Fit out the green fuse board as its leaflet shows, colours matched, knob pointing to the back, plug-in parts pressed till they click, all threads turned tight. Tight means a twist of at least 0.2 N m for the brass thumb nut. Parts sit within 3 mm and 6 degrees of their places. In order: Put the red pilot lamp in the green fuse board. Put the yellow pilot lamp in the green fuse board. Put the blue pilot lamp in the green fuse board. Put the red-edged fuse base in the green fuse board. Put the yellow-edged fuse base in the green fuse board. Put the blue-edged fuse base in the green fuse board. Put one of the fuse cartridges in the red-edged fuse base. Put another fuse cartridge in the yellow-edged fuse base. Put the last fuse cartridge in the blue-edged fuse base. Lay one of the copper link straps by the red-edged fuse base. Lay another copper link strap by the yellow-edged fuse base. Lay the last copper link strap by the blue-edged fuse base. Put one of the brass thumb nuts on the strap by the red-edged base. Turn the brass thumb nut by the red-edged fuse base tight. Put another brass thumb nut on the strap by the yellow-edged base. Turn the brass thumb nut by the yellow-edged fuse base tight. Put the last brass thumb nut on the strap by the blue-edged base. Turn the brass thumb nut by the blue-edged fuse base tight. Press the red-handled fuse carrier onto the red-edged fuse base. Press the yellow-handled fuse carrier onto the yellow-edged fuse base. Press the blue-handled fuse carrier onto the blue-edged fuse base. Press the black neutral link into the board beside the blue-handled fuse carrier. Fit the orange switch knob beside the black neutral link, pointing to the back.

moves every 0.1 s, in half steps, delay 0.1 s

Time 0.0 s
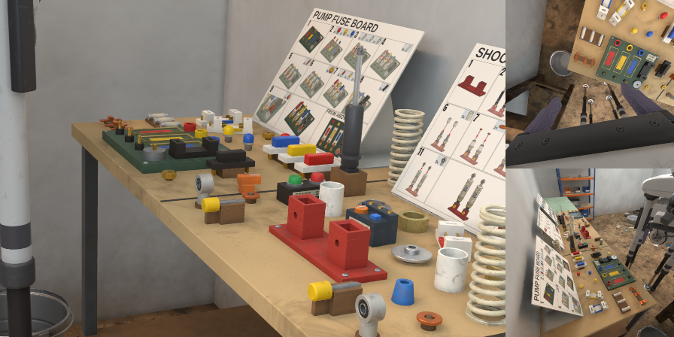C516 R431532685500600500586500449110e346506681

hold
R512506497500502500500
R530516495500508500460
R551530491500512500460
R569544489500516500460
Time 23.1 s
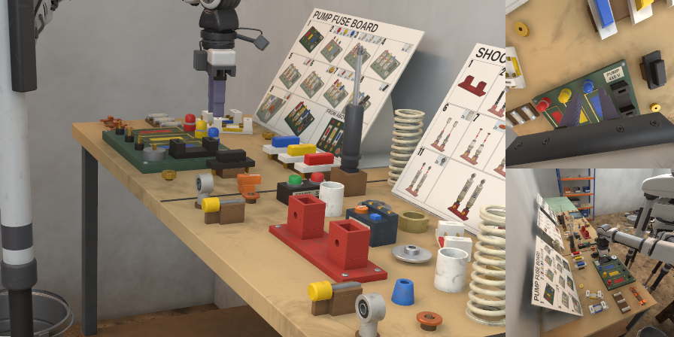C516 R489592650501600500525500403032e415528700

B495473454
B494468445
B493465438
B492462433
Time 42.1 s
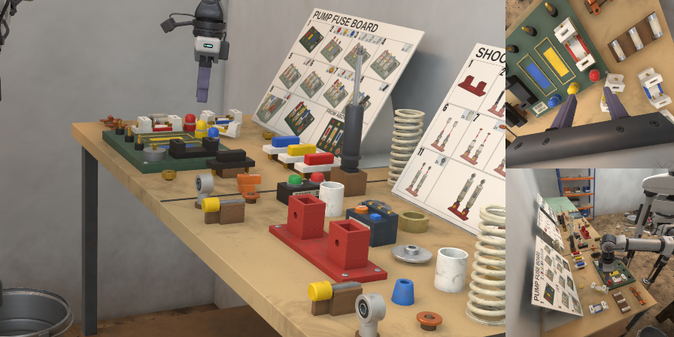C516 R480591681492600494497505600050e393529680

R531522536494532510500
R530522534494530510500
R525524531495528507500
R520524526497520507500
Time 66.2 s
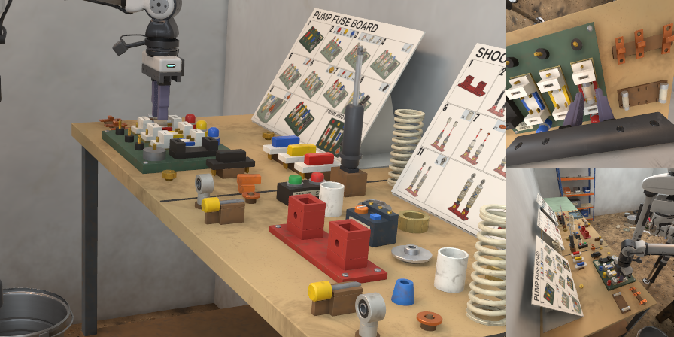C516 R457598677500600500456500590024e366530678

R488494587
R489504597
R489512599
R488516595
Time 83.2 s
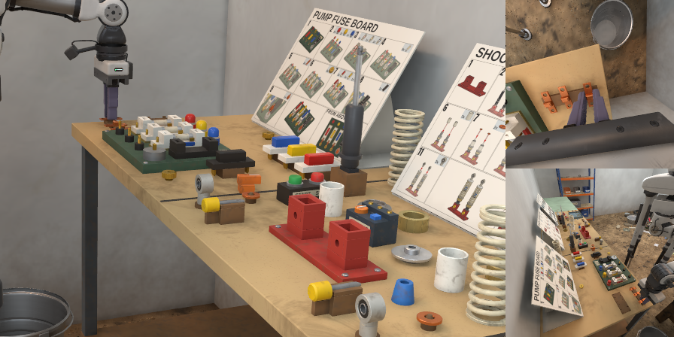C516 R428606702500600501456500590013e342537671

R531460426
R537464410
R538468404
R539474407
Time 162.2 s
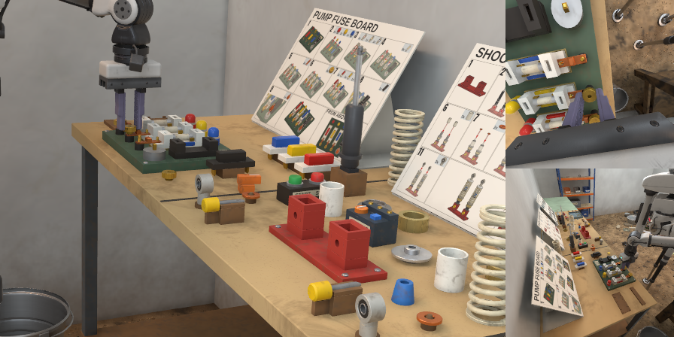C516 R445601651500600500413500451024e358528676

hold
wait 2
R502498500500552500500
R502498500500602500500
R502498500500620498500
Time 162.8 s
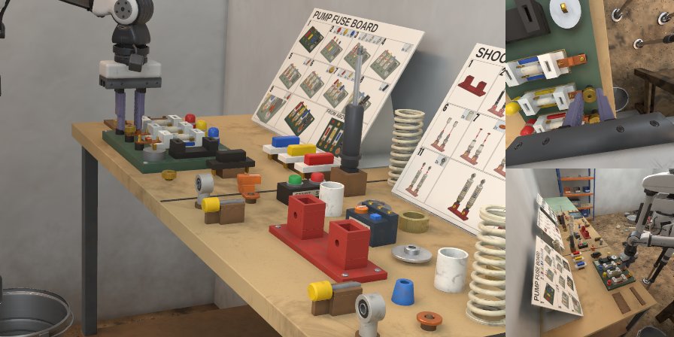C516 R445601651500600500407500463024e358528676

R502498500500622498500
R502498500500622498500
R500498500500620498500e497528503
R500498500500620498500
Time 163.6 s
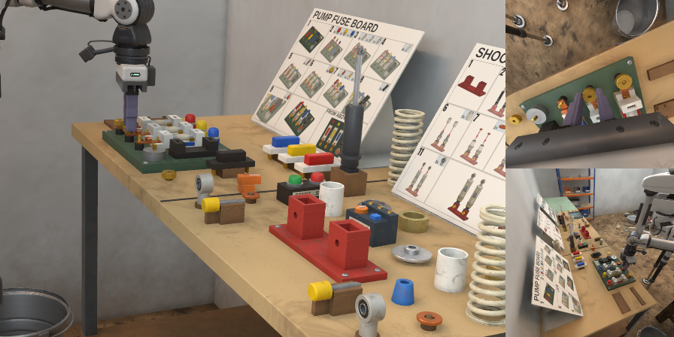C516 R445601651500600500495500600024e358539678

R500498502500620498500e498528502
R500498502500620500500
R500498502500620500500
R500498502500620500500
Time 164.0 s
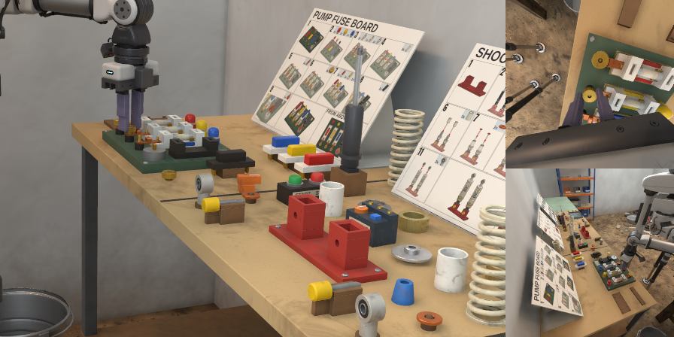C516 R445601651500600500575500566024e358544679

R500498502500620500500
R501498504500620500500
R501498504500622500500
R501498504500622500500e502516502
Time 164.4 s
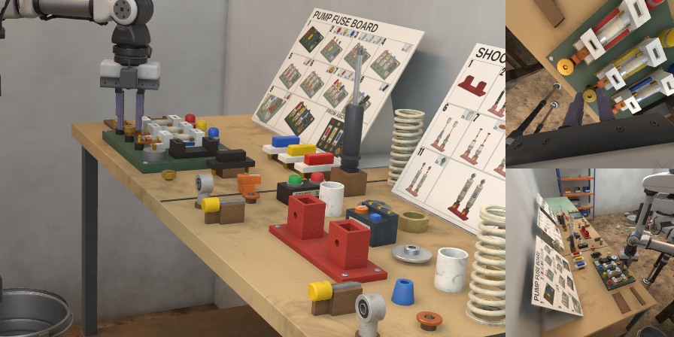C516 R445601651500600499598500483024e358546679

R501498504500620498500
R503498503500620498500
R503498503502620498500
R503498503502620498500
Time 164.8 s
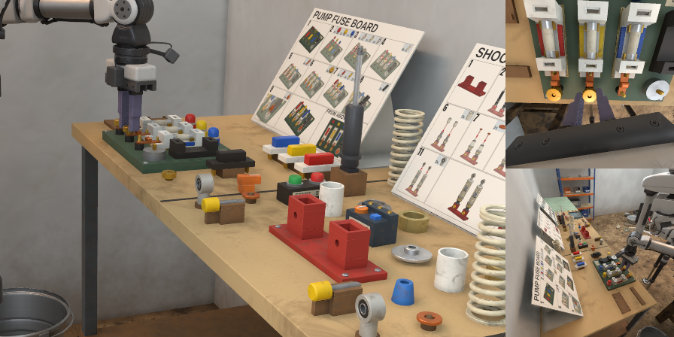C516 R444601651499600499557500418024e358549679

R502498502500612498510
R502498502500570498509
R502498502500526498500
hold
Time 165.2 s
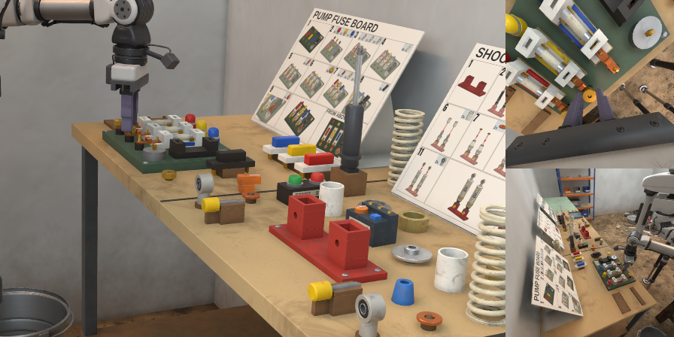C516 R445601651500600499485499401032e358551679

R500500500500490500500e502504500
R500500500500448500500e502502500
R500500500500406500500
R500500500500384502500
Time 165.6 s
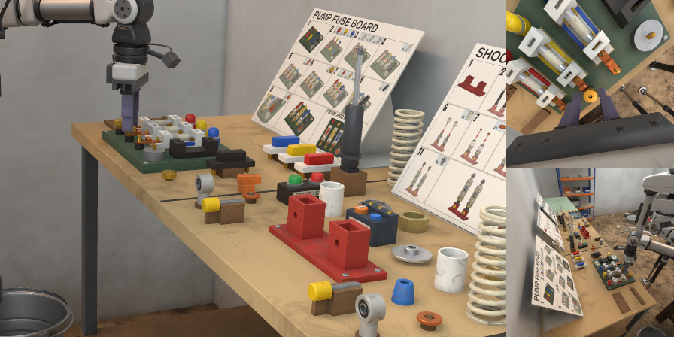C516 R445601652500600499510499400033e358550679

R500500500500380502500
R500500500500380500500
R500500500502380500500e496490499
R500500500500380500500
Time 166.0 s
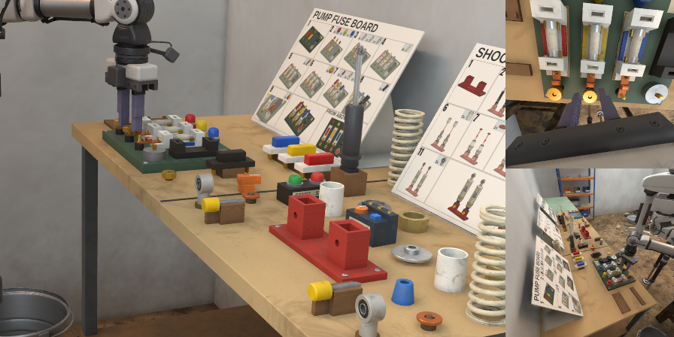C516 R445601652500600499577500436033e358548679

R500498500500380500500
R500498500500380500500e502488500
R500500498500380500500
R500502500500380500500
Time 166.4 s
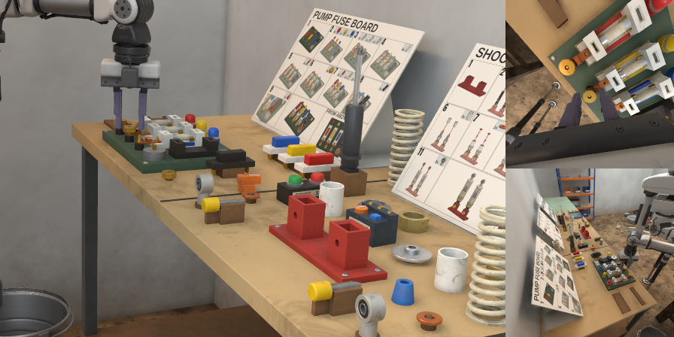C516 R445600651500600500595500531033e358544679

R498502500500380500500
R500500500500378500500
R500498500500378500500
R502500500500380500500
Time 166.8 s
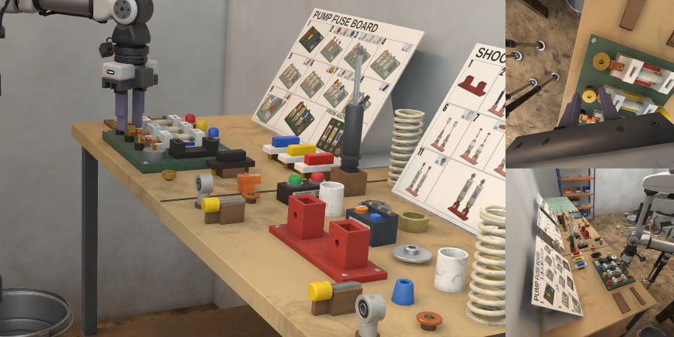C516 R445601651500600500535500594033e358540678

R500500500500380500500e502488498
R500500500500380500500
R500500500500380500500
R500500500500380500500
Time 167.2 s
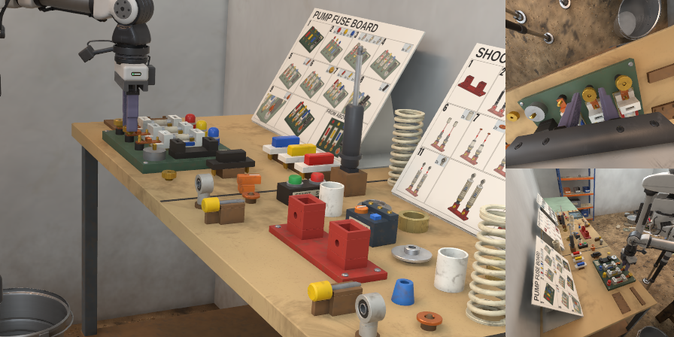C516 R445601651500600500458500591033e358538678

R500500500500380500500
R500500500500380502500
R500498500500380502467
R500500500500380500500e501476494
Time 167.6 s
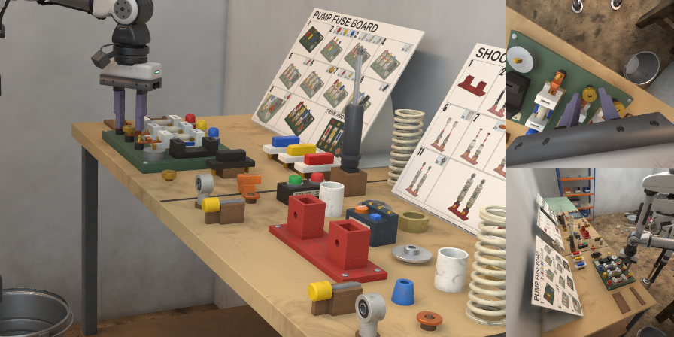C516 R445601651500600500401500513033e358530677

R500500500500388500500
R500500500500430500500
R502498502500474500500
hold
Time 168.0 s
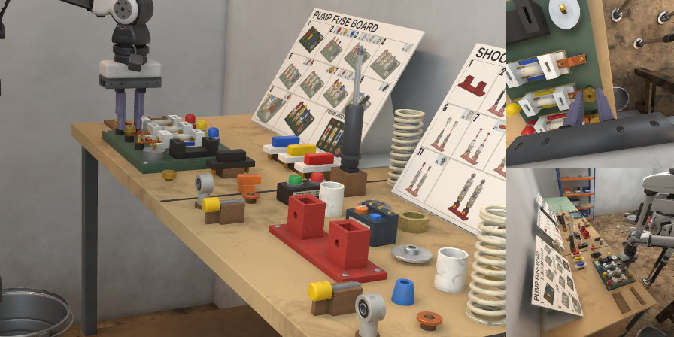C516 R445601651500600499413500451023e358527676

hold
hold
hold
R502498500502548500500e497514505
R502498500502596500500
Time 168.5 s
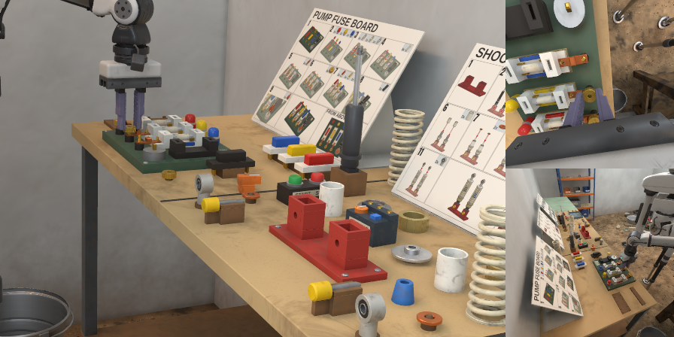C516 R445601651500600500408500462022e358528676

R502498500500614498500
R502498500498614498500
R500498500500614498500
R500498500500614498500
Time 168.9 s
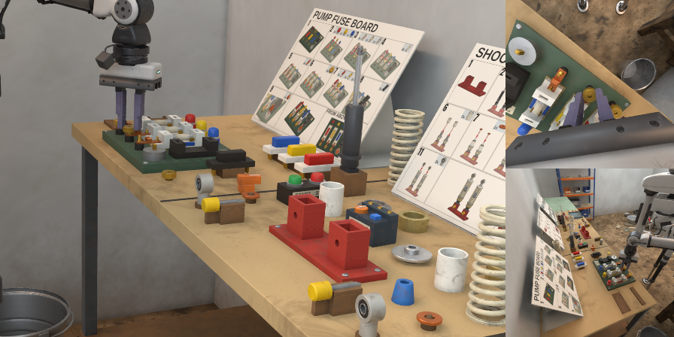C516 R445601651500600500410500544022e358533677

R500498500500614500500e499530506
R500498500500614500500
R500498500500614500500
R500498502500614500500
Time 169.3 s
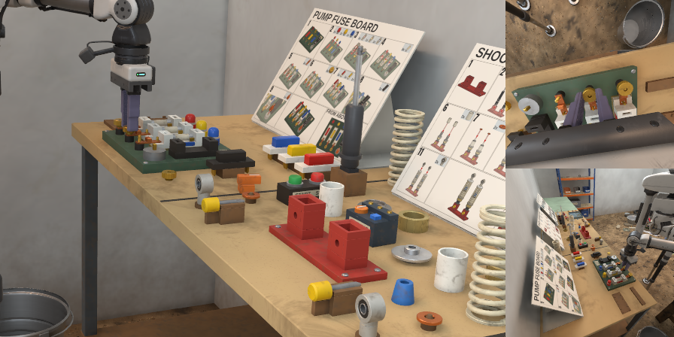C516 R445601651500600500473500596022e358538678

R500498502500614500500
R500498502498614500500
R500498502498612500500
R500498502500612498500e498522500
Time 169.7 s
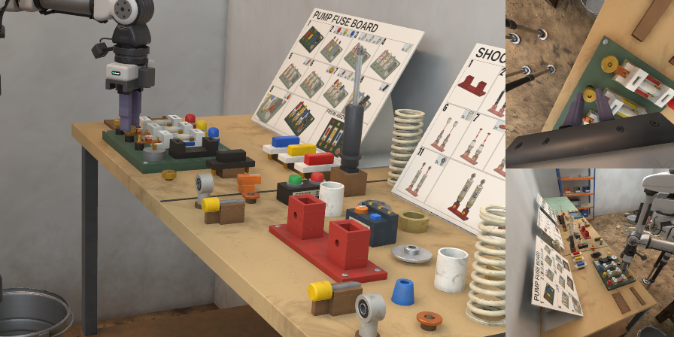C516 R445601651500600500555500584022e358541679

R500498502500614498500
R500498502500614500500
R500498502500614500500
R500498502500614500500
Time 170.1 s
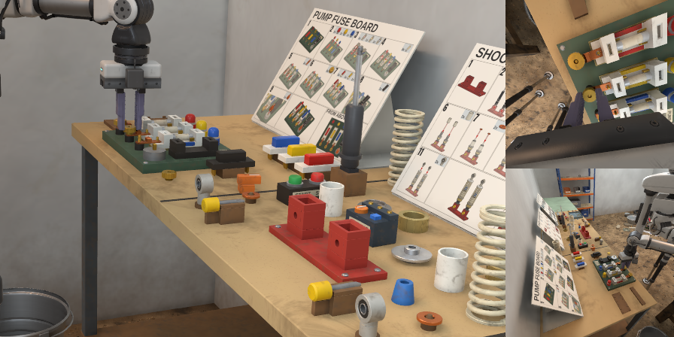C516 R445601651500600500597500525022e358545679

R500498502500612500500
R500498502500606500500
R500498502500568498500
hold
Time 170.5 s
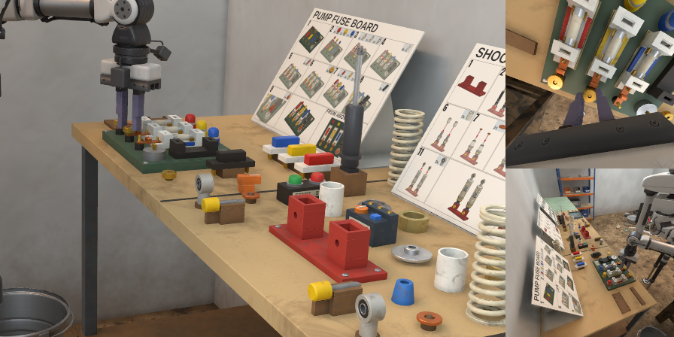C516 R445601651500600499585500448023e358547679

hold
hold
R500498502500538500500
R500498502500574500500e504514501
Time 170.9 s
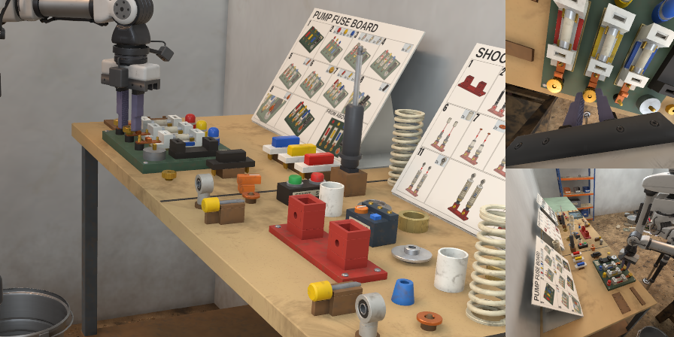C516 R445601651500600499583499444023e358548679

R500498500502590500500
R500498500502590500500
R498500500500590500500
R498500500500582500500
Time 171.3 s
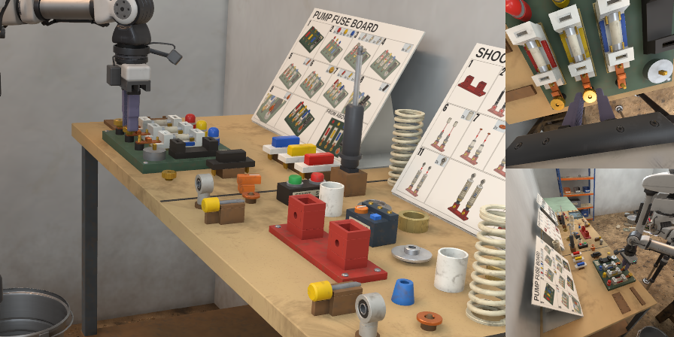C516 R445601651500600500524500403023e359550679

R498500500500552500500
hold
hold
hold
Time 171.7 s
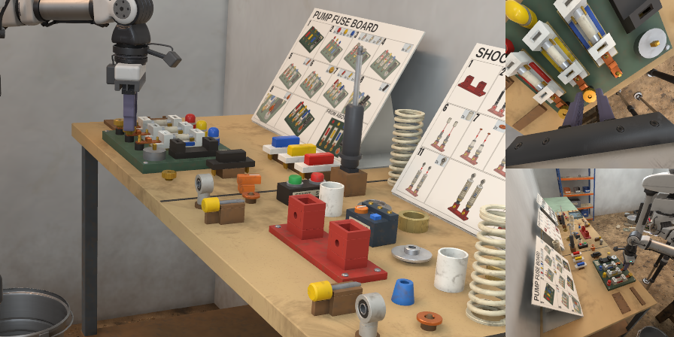C516 R445601651501600500502500400023e358551679

R498500502500502502511
hold
hold
hold
R500500500500500500500
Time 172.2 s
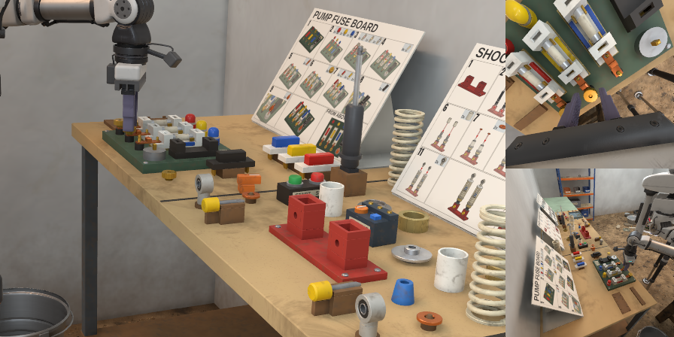C516 R445601652500600500501500400034e359551679

hold
R502492498500496500500
R501478494500492500500
R507472484500476500500
R516480470500452500500
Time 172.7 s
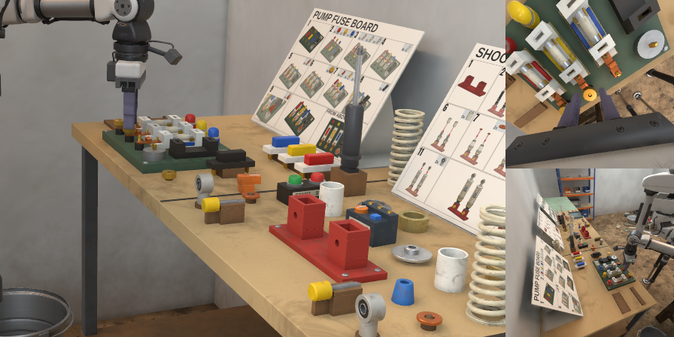C516 R445598651500600500506500400034e360548680

R523490456500428500505
R527496447500412500500
R530498442500404500500
R532502440500400500500e567476506
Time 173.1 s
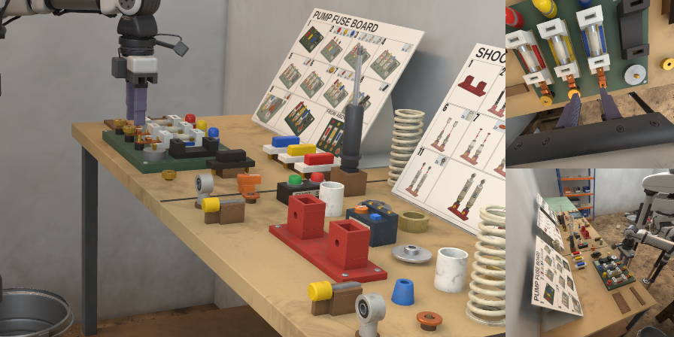C516 R450596641500600500558500419039e371542682

R531504438500398498500e566480504
R531506438500398498500
R531508438500398500500
R531512438500398500500
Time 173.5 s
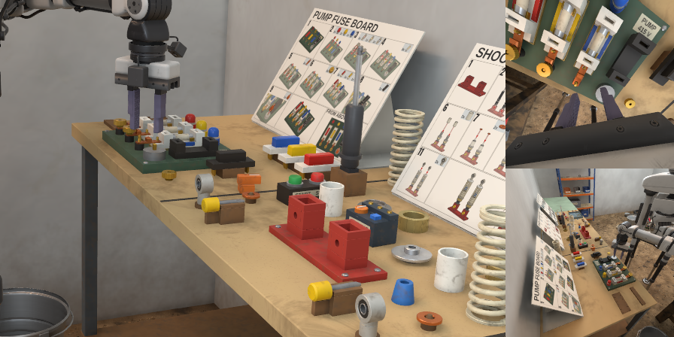C516 R457597627500600501598500481039e387537682

R532512440500398498500
R532512440500400498500
R529514444500408500500
R526514451500420500500
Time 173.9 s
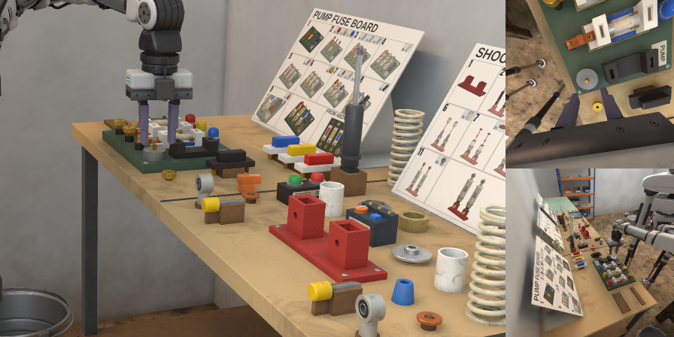C516 R463599616500600501589499545039e399532680

R522516460500438498500e550500487
R517518467500458498500
R511518477500476500500
R506514489
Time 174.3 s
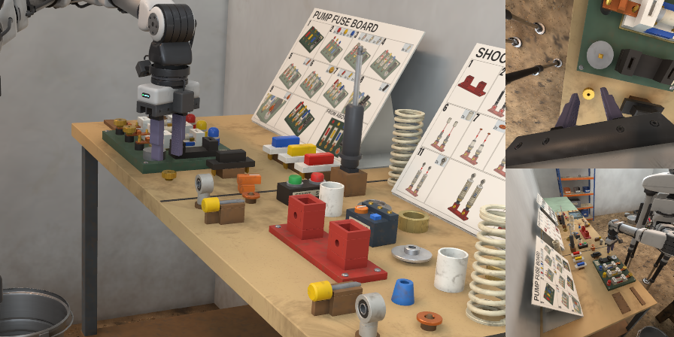C516 R468603606500600501557499582039e413531676

R500508498
hold
R500500500
hold
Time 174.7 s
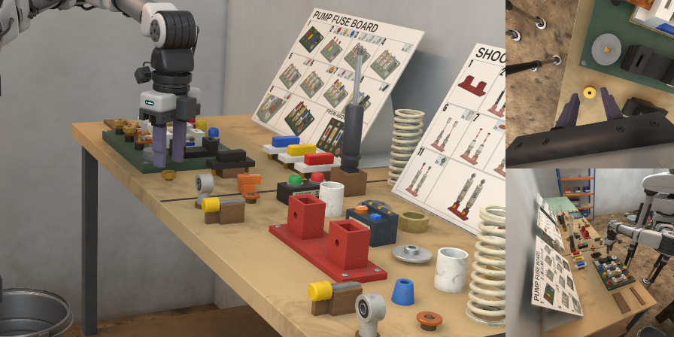C516 R468605605500600501556499583039e414532676

hold
hold
R502512498e500518502
R503522495498500500500e502520502
R503524497
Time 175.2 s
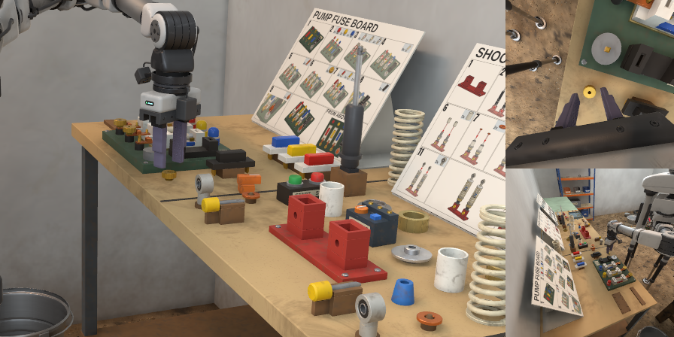C516 R469607605500600501556500583039e414534676

R502518500500500500461
R500514500
R500508500
hold
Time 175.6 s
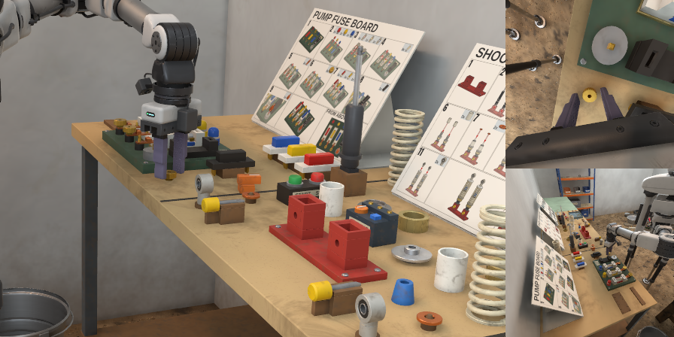C516 R469610605499600500556500583039e415535676

hold
hold
R496482509500486500500
R490462521500470500500
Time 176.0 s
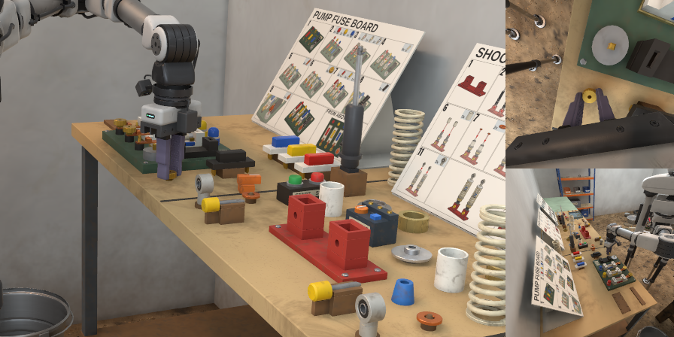C516 R469610605499600500555500584024e414535676

R481448535500450500500
R473444547500432500500
R466448561502414500500
R462458570502402502500
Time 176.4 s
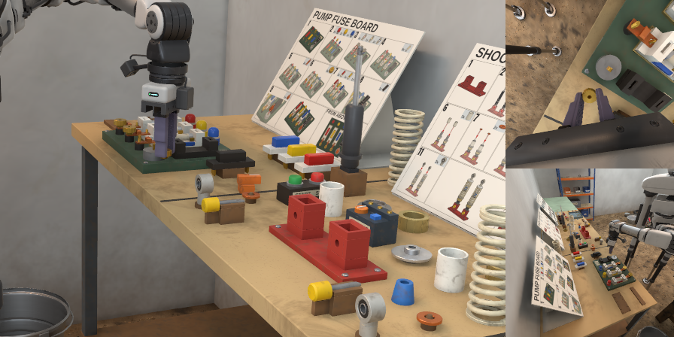C516 R465600612500600500523500597024e404529678

R461470572500398502500
R462482570500400500500e410510508
R467492563500410500500e422522507
R471502556500422500500e436508498
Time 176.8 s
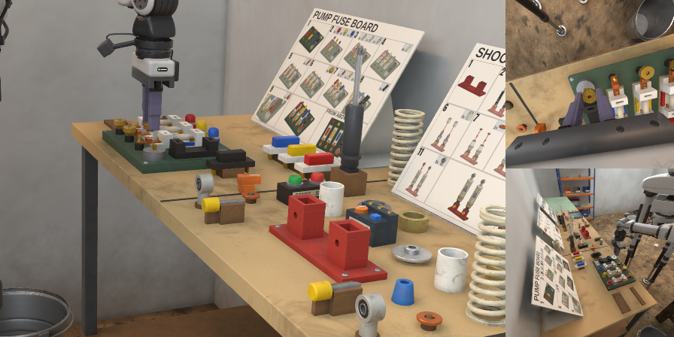C516 R457593627500600500451500587024e383524678

R477508544502444502500
R482512531502464500500
R491512516500482500500
R497510507
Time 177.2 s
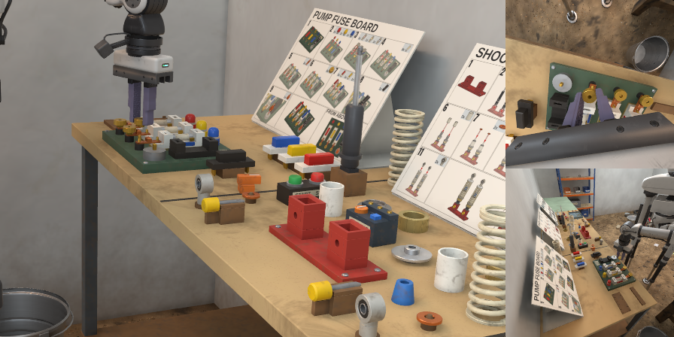C516 R452595637500600500418500558024e372525678

hold
hold
hold
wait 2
R500506500
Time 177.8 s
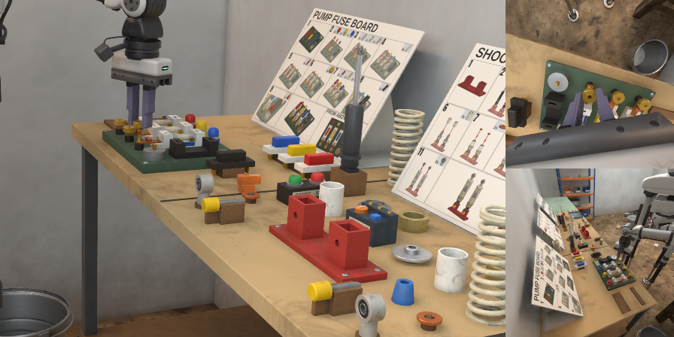C516 R452596637499600500417500556024e371525678

R502512502
R502512502
R500512500
R500514500
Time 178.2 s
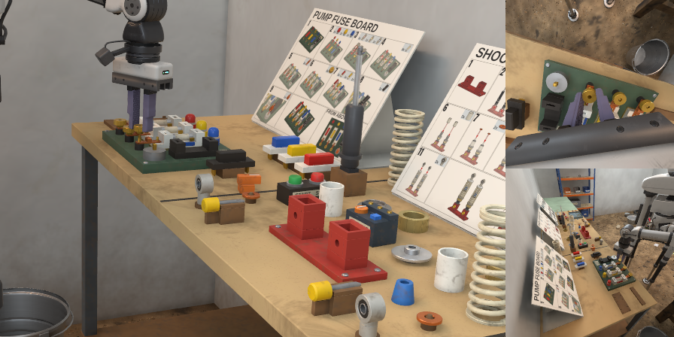C516 R452598638499600500417500556024e372526678

R500516500
R500514500
R500510500
hold
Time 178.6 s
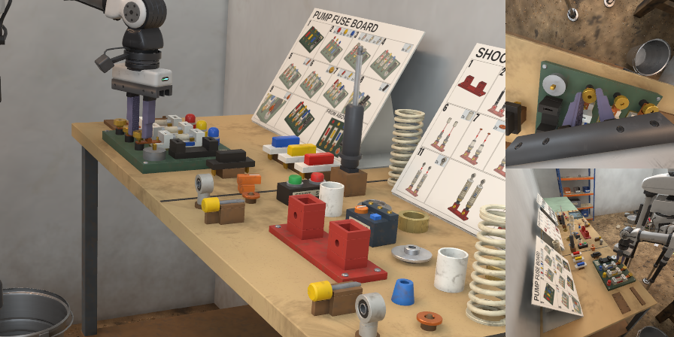C516 R452601638499600500417500556023e372527678

hold
R502504500500548500500
R502504500500598500500
R500504502500620500500
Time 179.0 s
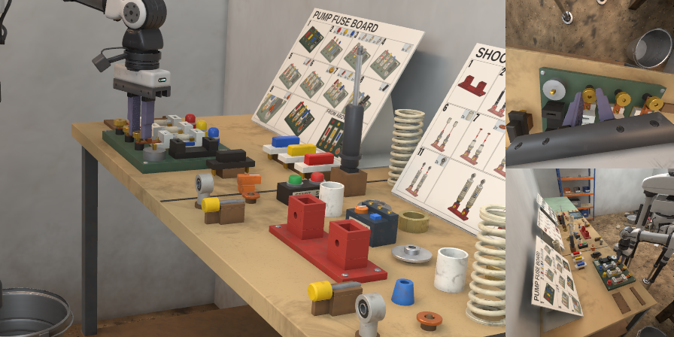C516 R452601638499600500433499574023e372528679

R500504502498622500500
R500504502498622500500
R500504502498622500500
R500504502500622500500
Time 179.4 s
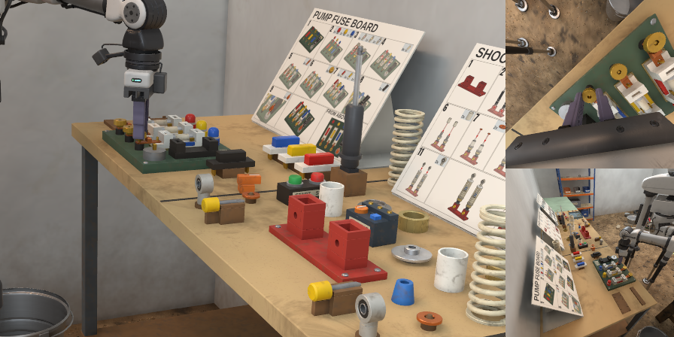C516 R452601637499600500527500596023e373535680

R500504502500622500500e501532506
R501504504498622500500
R501504504498620500500
R501504504500620500500
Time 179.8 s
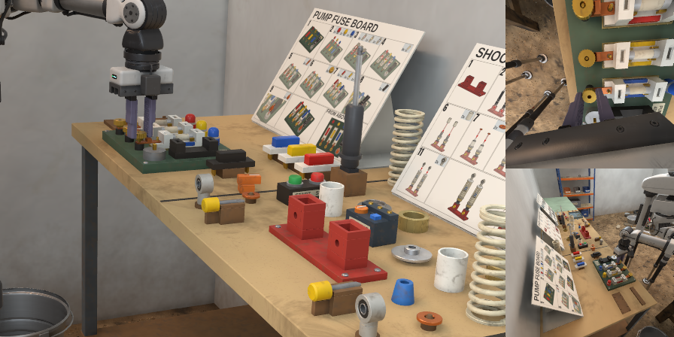C516 R451601637499600500592501539023e373541681

R501502506500622500500
R503502503500622500500
R503502503500622500500
R503502503498622500500
